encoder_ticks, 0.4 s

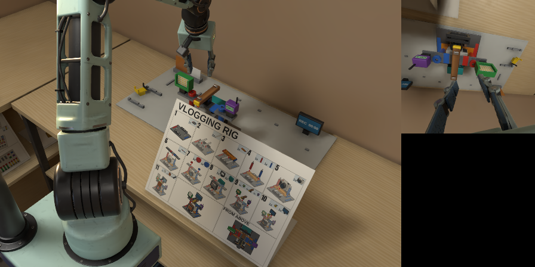R joints -46 34 -40 93 34 44 -31, 610 191 257, 31 12 -94, -41 91 -2, 53. Torso joints 420. Base. Camera -197 -388 912, 60 41 -69, 61 -79 5
1520,2436,1592,3106,2434,2550,1695,53,420,0,0,2048

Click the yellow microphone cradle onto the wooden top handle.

1524,2513,1665,2972,2455,2619,1580,53,420,0,0,2048
